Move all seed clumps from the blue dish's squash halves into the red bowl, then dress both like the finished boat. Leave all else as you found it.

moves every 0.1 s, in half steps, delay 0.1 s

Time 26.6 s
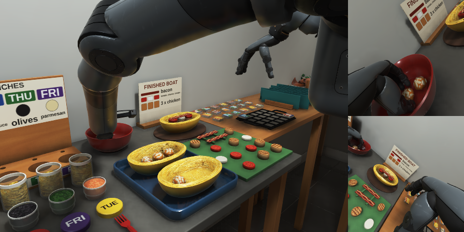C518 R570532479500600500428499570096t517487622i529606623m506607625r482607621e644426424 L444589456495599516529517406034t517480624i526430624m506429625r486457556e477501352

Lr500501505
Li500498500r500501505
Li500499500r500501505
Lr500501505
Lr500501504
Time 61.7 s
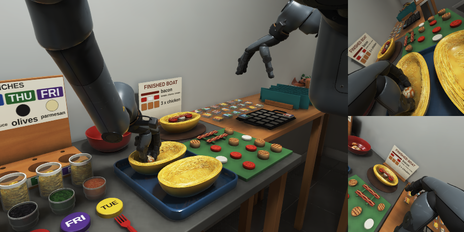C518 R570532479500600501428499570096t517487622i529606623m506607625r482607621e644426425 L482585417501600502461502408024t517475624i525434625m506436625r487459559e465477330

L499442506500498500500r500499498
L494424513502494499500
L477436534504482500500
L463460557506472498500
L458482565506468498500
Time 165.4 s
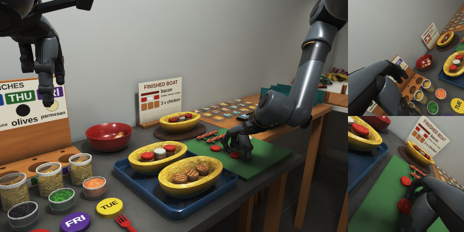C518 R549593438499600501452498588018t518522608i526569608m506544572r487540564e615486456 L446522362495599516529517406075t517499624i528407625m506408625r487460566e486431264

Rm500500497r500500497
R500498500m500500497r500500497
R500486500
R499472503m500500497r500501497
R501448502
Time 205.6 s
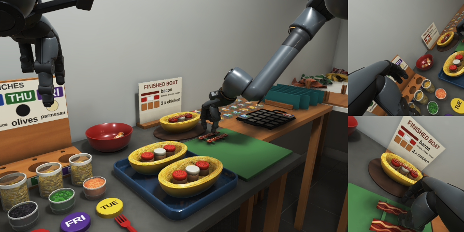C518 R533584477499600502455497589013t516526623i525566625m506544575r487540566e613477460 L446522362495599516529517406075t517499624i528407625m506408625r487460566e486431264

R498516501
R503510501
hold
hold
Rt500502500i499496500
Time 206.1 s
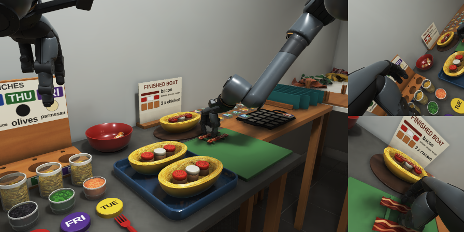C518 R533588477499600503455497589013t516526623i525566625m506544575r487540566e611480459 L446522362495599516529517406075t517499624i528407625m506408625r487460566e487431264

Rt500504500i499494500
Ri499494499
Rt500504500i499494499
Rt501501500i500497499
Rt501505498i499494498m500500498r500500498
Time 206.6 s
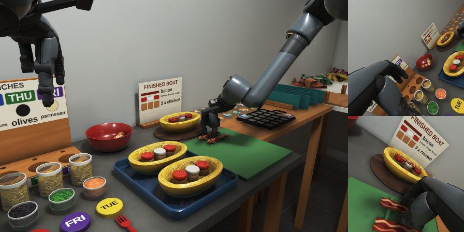C518 R533588477499600503455497589007t516529624i525561625m506544575r487540566e611480459 L446522362495599516529517406075t517499624i528407625m506408625r487460566e487431264

Rt501506498m500500497r500500497
Rt501507498i500494498m500500497
Rm500500497r500500497
Rm500500497r500500497
Rm500500497
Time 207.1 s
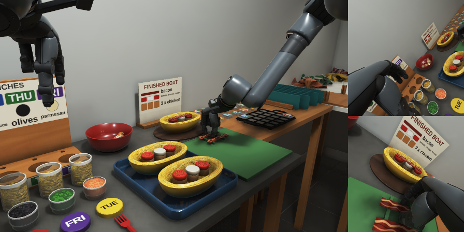C518 R533588477499600503455497589006t516529623i525560625m506544571r487540562e611480459 L446522362495599516529517406075t517499624i528407625m506408625r487460566e487431264

R500498500m500500497r500500497
R500486500
R500470500m500500497r500501498
R499446498
R498426497
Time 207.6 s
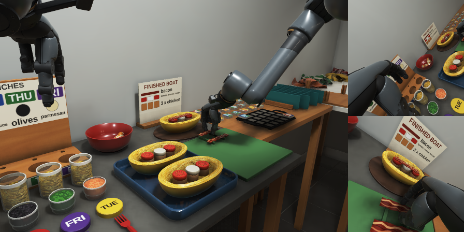C518 R533584477499600503455497589006t516529623i525560625m506544567r487541559e612478460 L446522362495599516529517406075t517499624i528407625m506408625r487460566e487431264

R484422482e507452515
R468432461e485466510
R451458441e466492503
R438482428e447512496
R434496423e436524489
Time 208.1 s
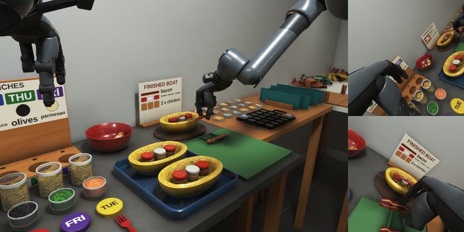C518 R525567467499600503455497589006t516529623i525560625m506544566r487541559e611469463 L446522362495599516529517406075t517499624i528407625m506408625r487460566e486431264

R436500422e434528483
R436500422e434530478
R436500422e431530473
R436500422e433528469
R437500424e432526465
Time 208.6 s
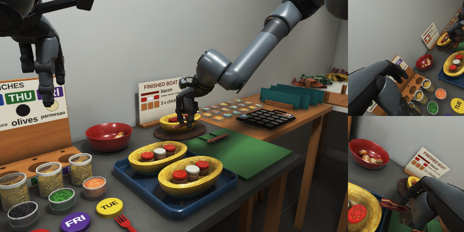C518 R507567445499600503455497589006t516529623i525560625m506544566r487541559e593477458 L446522362495599516529517406075t517499624i528407625m506408625r487460566e486431264

R438500426e435524461
R441500431e440522458
R451502441e451516460
R464504454e461514465
R476504470e475510476
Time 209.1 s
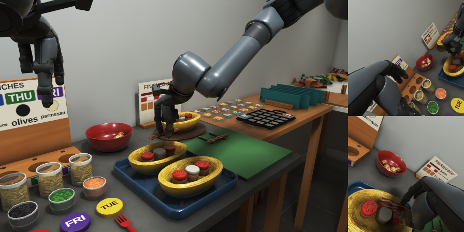C518 R492567426499600503455497589006t516529623i525560625m506544566r487541559e576483446 L446522362495599516529517406075t517499624i528407625m506408625r487460566e486431264

R485504481
R493502493
R499502498
hold
hold
R501512502
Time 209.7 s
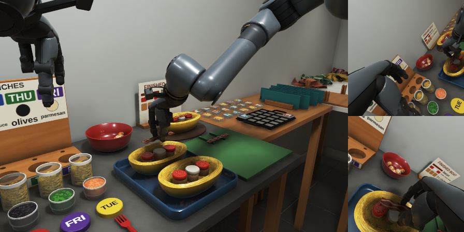C518 R489568423499600503455497589006t516529623i525560625m506544566r487541559e572485442 L446522362495599516529517406075t517499624i528407625m506408625r487460566e486431264

R501524502498500501500
R503530501
R502530499
R500524500
R500516500t501505499i499496499r500501499
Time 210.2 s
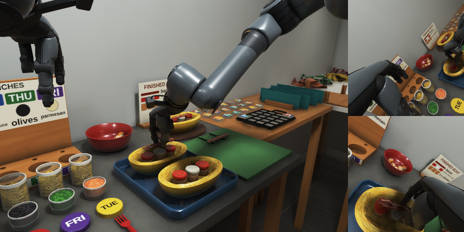C518 R489574423499600502455497589006t516529623i525560625m506544566r487541559e573488440 L446522362495599516529517406075t517499624i528407625m506408625r487460566e486431264

Rt501502500i500498500r500501500
R500502500t500499500i500501500r500499500
Rt500498500i500501500r500499501
Rt500498500i500502500
Rt500498500i500502500
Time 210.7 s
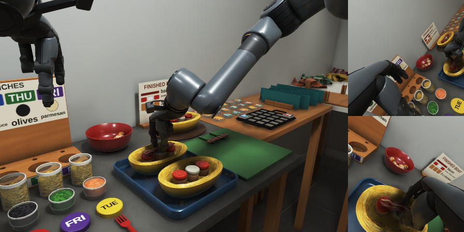C518 R489577423499600502455497589009t516528623i525562625m506544566r487541559e573489439 L446522362495599516529517406075t517499624i528407625m506408625r487460566e486431264

Rt500496500i500506500m500500501r500500501
Rt500497500m500500505r500499504
Ri501505500m500500506r500499506
Rt501499500m500500506r500500505
Rm500500504r500500504
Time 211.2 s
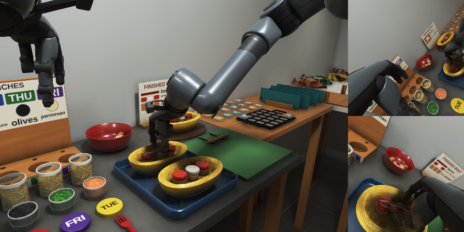C518 R489577423499600502455497589015t516524623i525568625m506544570r487540563e573489439 L446522362495599516529517406075t517499624i528407625m506408625r487460566e486431264

Rm500500503
hold
hold
R503484501
R506468506t500501501i500499500e503480519
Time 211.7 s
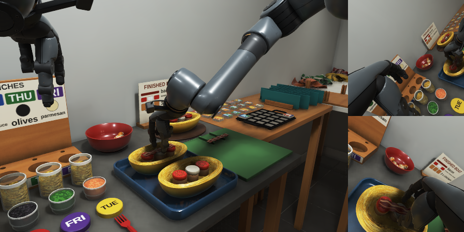C518 R489576423499600502455497589016t517524623i526569625m506544575r487540566e573489439 L446522362495599516529517406075t517499624i528407625m506408625r487460566e486431264

R525460524t500503500i500496499e519470538
R549460543t500501500i500499500e545466552
R566470560e564470556
R577488569e574472553
R581498572e577474546
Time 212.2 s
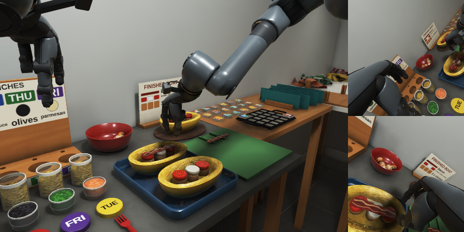C518 R500567434498600502455497589014t517525623i525568625m506544575r487540566e582481450 L446522362495599516529517406075t517499624i528407625m506408625r487460566e486431264

R578500571e579474538
R578502571e577470532
R578500571e578466526
R580500570e577468520
R581504572e575468514
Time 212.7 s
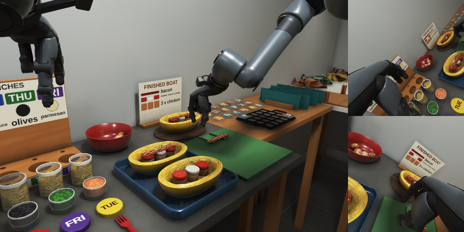C518 R522567454498600502455497589015t517525623i525568625m506544575r487540566e604473461 L446522362495599516529517406075t517499624i528407625m506408625r487460566e486431264

R578510571e571474507
R569520563e556482502
R549536543
R525546524
R511542510
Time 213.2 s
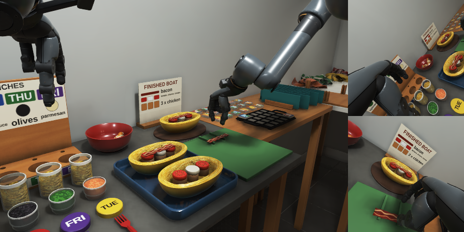C518 R539573470499600502455497589015t517525623i525568625m506544575r487540566e620468463 L446522362495599516529517406075t517499624i528407625m506408625r487460566e486431264

R502528503
R500514500
hold
hold
R501514497
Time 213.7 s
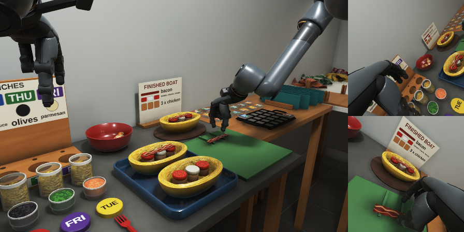C518 R540578470499600502455497589015t517525623i525568625m506544575r487540566e619472462 L446522362495599516529517406075t517499624i528407625m506408625r487460566e487431264

R500530496
R500536496
R499534498500498500500e487520494
R500528500e488514496
R500518500500500500500
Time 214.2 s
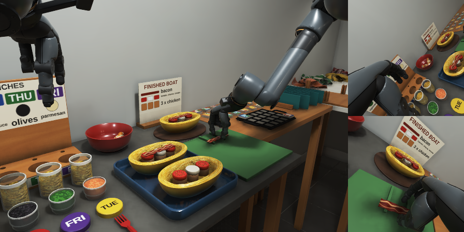C518 R540585470499600502454497589015t517525623i525568625m506544575r487540566e617477460 L446522362495599516529517406075t517499624i528407625m506408625r487460566e487431264

R503510501
hold
hold
Rt500502500i500497500
Rt500504500i500495500
Ri500495500
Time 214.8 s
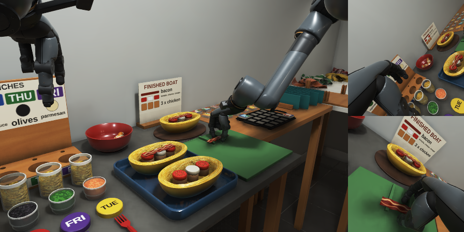C518 R540588470499600502454497589013t517525623i525566625m506544575r487540566e616479460 L446522362495599516529517406075t517499624i528407625m506408625r487460566e487431264

Rt500504500i500495500
Rt500503500i500495500
Rt500501500
Rt500503499i499496498
Rt501506498i500494497m500500497r500500497
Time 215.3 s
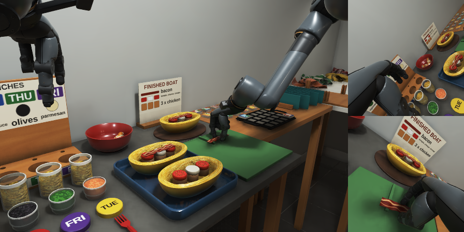C518 R540588470499600502454497589008t517528624i525561625m506544575r487540566e616479460 L446522362495599516529517406075t517499624i528407625m506408625r487460566e487431264

hold
Rt501507499i499494499m500500497r500500497
Rm500500497r500500497
Rm500500497r500500497
Rm500500497r500500497
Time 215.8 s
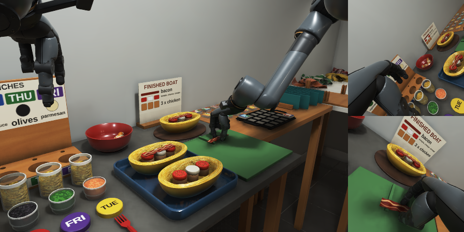C518 R540588470499600502454497589006t516530623i525561625m506544570r487540562e616479460 L446522362495599516529517406075t517499624i528407625m506408625r487460566e487431264

R500498500
R500484500m500500497r500501498
R500466500
R500438500
R497418492m500501499r500501499e519446514
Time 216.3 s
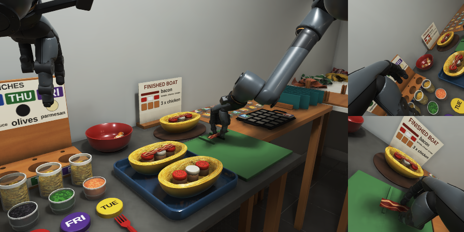C518 R540583470499600502454497589006t516530623i525561625m506544566r487541559e618476460 L446522362495599516529517406075t517499624i528407625m506408625r487460566e487431264

R486420466e505458511
R474440436e487482506
R462466415e465508501
R458488404e449528495
R457498399e443540489
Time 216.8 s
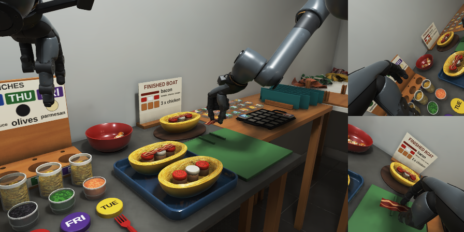C518 R534567455499600502454497589007t516530623i525561625m506545565r487542558e617469463 L446522362495599516529517406075t517499624i528407625m506408625r487460566e486431264

R457500399e437544483
R459502398e434546478
R460500400e432546472
R458500401e432544465
R457500399e431544459
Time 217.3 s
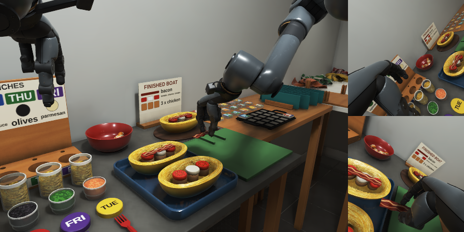C518 R523567427499600502454497589007t516530623i525561625m506545565r487542558e600481458 L446522362495599516529517406075t517499624i528407625m506408625r487460566e487431264

R459500403e432542453
R461500406e437538450
R467502422e447532451
R474502436e459524458
R482504457e471516469
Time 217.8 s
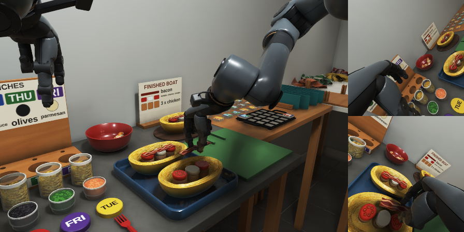C518 R513567402499600502454497589007t516530623i525561625m506545565r487542558e583491445 L446522362495599516529517406075t517499624i528407625m506408625r487460566e486431264

R491506475
R497504488
hold
hold
R502514503500502500500
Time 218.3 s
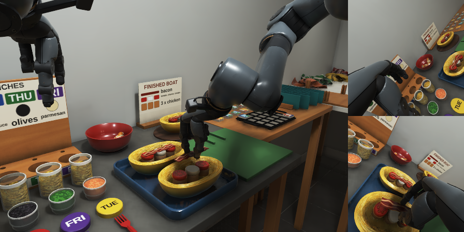C518 R511568397499600502454498589007t516530623i525561625m506545565r487542558e578494440 L446522362495599516529517406075t517499624i528407625m506408625r487460566e486431264

R502526503
R503532501
R501530502
R501524502501500502500t502506499i499493498
R501516502t502505499i500495498
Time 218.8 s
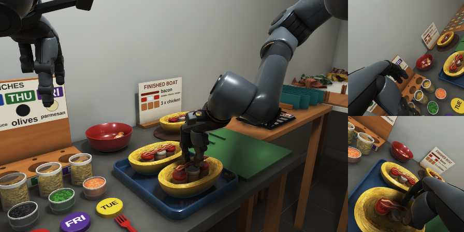C518 R511575398499600503455497589007t516530623i525561625m506545565r487542558e579496438 L446522362495599516529517406075t517499624i528407625m506408625r487460566e486431264

R500508500t501502500i500498500
Rt499500500i500501500
Rt499499500i500501500
Rt500498500i500502500
Rt500497500i500502500
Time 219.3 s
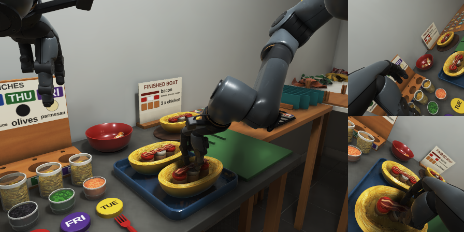C518 R511577398498600503455497589008t516528624i525562625m506545565r487542558e579497437 L446522362495599516529517406075t517499624i528407625m506408625r487460566e486431264

Rt501495500i501507500m500500502r500500501
Rm500499505r500499505
Rt501498500m500500506r500499505
Rm500500506r500499505
Rm500500504r500499504
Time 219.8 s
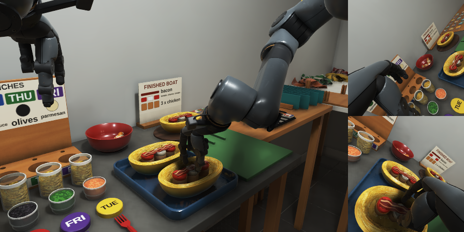C518 R511577398498600503455497589017t517523624i526569625m506544571r487541563e579497437 L446522362495599516529517406075t517499624i528407625m506408625r487460566e486431264

Rm500500503
Rr500500502
Rm500500501
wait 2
R502488499e494490506
R506470501t500499500i500501500
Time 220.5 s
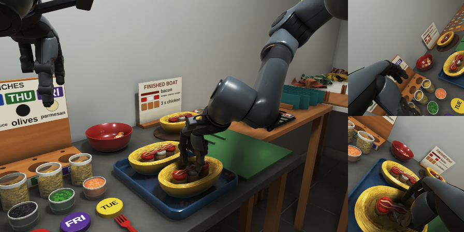C518 R511576398498600503455497589017t517523624i526569625m506544575r487540566e579497437 L446522362495599516529517406075t517499624i528407625m506408625r487460566e486431264

R520452506t500493500i501507500
R538440511t500488500i501512500
R563444517t500484500i502516500
R582454521t500483500i502515500e553474547
R593466524i501510499e560472545
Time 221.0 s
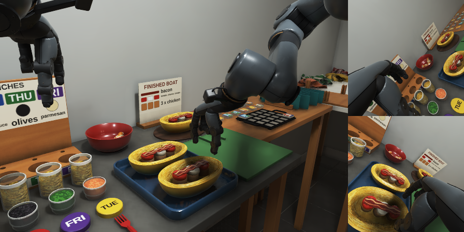C518 R519564400498600503455497589034t517513624i527581626m506544575r487540566e585493445 L446522362495599516529517406075t517499624i528407625m506408625r487460566e486431264

R596472524e566472541
R598476523e570472536
R596478524i500501500e571468533
R591478523
R584478520
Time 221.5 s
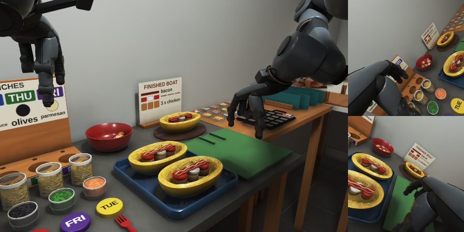C518 R547555407498600503455496589051t517500624i528591625m506544575r487540566e603484456 L446522362495599516529517406075t517499624i528407625m506408625r487460566e486431264

R564486514
R540492510
R527494504499500498500e552504495
R521494503e603540468
R521494503498500501500e633560441
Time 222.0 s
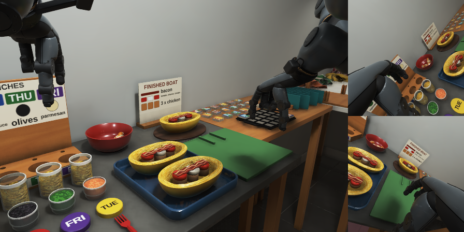C518 R561552410498600502455498589051t517500624i528592625m506544575r487540566e619479459 L446522362495599516529517406075t517499624i528407625m506408625r487460566e486431264

R524494508503500501500e620550435
R517496508e567526457
R505500504
hold
R496502500
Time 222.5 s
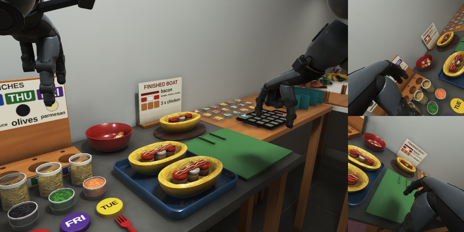C518 R565551412498600503455497589051t517500624i528592625m506544575r487540566e643489448 L447522362495599516529517406075t517499624i528407625m506408625r487460566e486431264

hold
hold
R503500498
R503500498
hold
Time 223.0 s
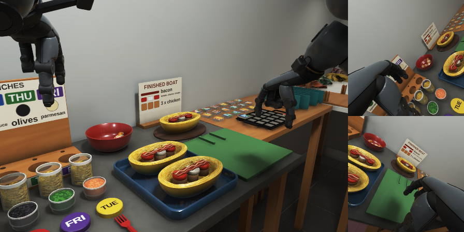C518 R565551412498600503455497589051t517500624i528592625m506544575r487540566e642489448 L446522362495599516529517406075t517499624i528407625m506408625r487460566e486431264

hold
hold
hold
hold
hold
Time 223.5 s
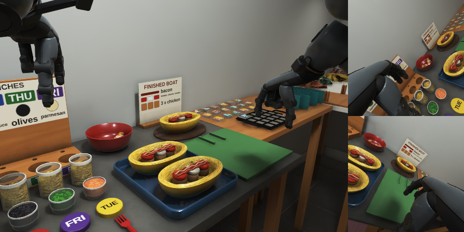C518 R565551412498600503455497589051t517500624i528592625m506544575r487540566e643489448 L446522362495599516529517406075t517499624i528407625m506408625r487460566e486431264

hold
hold
hold
hold
hold
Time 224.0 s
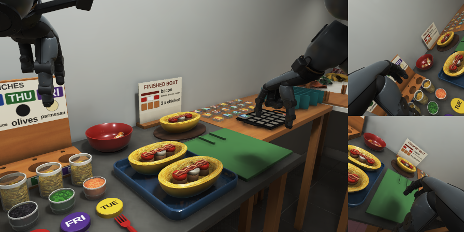C518 R565551412498600503455497589051t517500624i528592625m506544575r487540566e643489448 L446522362495599516529517406075t517499624i528407625m506408625r487460566e486431264

hold
hold
hold
hold
hold
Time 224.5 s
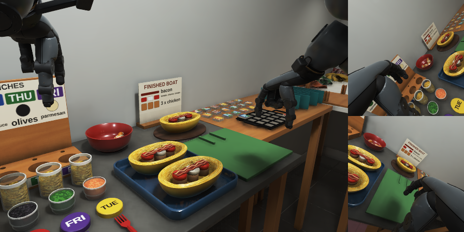C518 R565551412498600503455497589051t517500624i528592625m506544575r487540566e643489448 L446522362495599516529517406075t517499624i528407625m506408625r487460566e486431264

done
